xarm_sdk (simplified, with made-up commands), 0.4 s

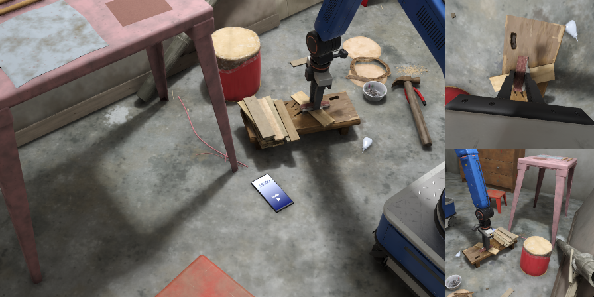R 166 -782 103, 0 1 -100, 38 92 1, 30. Camera 1266 248 1556, -37 -54 -75, -82 58 -1
arm.set_servo_cartesian([166.2, -782.5, 103.1, 179.5, -0.2, 157.4])
arm.set_gripper_position(199)

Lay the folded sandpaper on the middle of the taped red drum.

arm.set_servo_cartesian([166.2, -782.5, 103.1, 179.7, 0.1, 157.4])
arm.set_gripper_position(159)
